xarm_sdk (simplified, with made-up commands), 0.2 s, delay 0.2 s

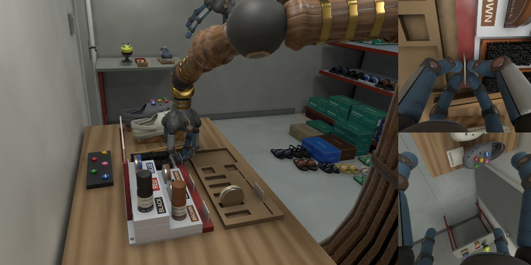R 591 -475 414, 37 -17 -91, 67 -63 39, 195, tips 0 -110 179, 109 0 179, 0 109 179, -109 0 179. L 682 -125 45, 2 1 -100, 51 86 2, 18, tips 0 20 178, 18 0 179, 0 -18 179, -19 0 178. Camera 646 774 531, -3 -91 -40, -100 2 3
right.set_servo_cartesian([591.3, -475.2, 414.4, 157.1, -7.1, 49.5])
right.set_gripper_position(850)
right.move_thumb(0.0, -109.6, 178.9)
right.move_index(109.4, 0.0, 179.0)
right.move_middle(0.0, 109.4, 179.0)
right.move_ring(-109.4, 0.0, 179.0)
left.set_servo_cartesian([682.2, -125.1, 44.8, 178.7, 0.9, 149.5])
left.set_gripper_position(80)
left.move_thumb(0.0, 19.7, 178.2)
left.move_index(18.2, 0.0, 178.8)
left.move_middle(0.0, -18.4, 178.7)
left.move_ring(-18.9, 0.2, 178.2)

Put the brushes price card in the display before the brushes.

right.set_servo_cartesian([591.2, -475.0, 414.6, 157.1, -7.1, 49.6])
left.set_servo_cartesian([682.3, -125.1, 58.0, 178.7, 1.1, 149.5])
left.set_gripper_position(79)
left.move_thumb(0.0, 19.2, 178.3)
left.move_index(19.2, 0.3, 179.1)
left.move_middle(-0.2, -19.1, 178.8)
left.move_ring(-19.0, 0.1, 178.2)
